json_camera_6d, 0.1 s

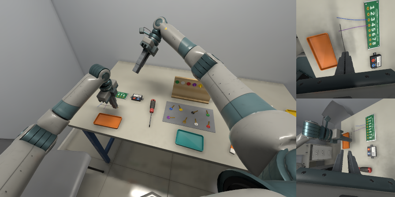R -66 -155 700, -52 84 15, 31 2 95, 16. L -200 45 773, 5 60 80, 30 -77 56, 1. Camera 1443, 0 -69 -72
{"right": {"position": [-0.066, -0.155, 0.700], "rotation": [-0.798, -0.542, 0.264, 0.305, 0.015, 0.952], "gripper": 0.016}, "left": {"position": [-0.200, 0.045, 0.773], "rotation": [-0.951, -0.212, 0.223, 0.303, -0.769, 0.563], "gripper": 0.001}}

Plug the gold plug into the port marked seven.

{"right": {"position": [-0.087, -0.147, 0.708], "rotation": [-0.796, -0.543, 0.265, 0.309, 0.011, 0.951], "gripper": 0.016}, "left": {"position": [-0.201, 0.021, 0.753], "rotation": [-0.913, -0.288, 0.289, 0.386, -0.840, 0.383], "gripper": 0.000}}
